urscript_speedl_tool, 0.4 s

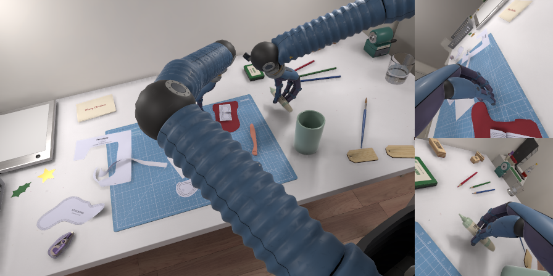R 185 797 886, -6 100 -2, 88 6 47, 24, tips 15 22 144, 23 62 142, 6 62 142, -11 59 138. L -102 808 848, 0 100 1, 86 0 50, 12, tips 14 -28 145, 23 -54 142, 5 -56 143, -10 -49 138. Camera 850, -7 74 67, 100 9 0

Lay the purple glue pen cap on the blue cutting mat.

speedl(in_tool([-0.002, 0.005, 0.072, -0.01, -0.02, 0.01]), a=5) # right
rq_move(236) # right
set_thumb([0.000, 0.000, 0.000]) # right
set_index([0.000, 0.000, 0.000]) # right
set_middle([0.000, 0.000, 0.000]) # right
set_ring([0.000, 0.000, 0.000]) # right
speedl(in_tool([-0.001, -0.001, 0.039, 0.00, 0.00, 0.00]), a=5) # left
rq_move(255) # left
set_thumb([0.000, 0.000, 0.000]) # left
set_index([0.000, 0.000, 0.000]) # left
set_middle([0.000, 0.000, 0.000]) # left
set_ring([0.000, 0.000, 0.000]) # left
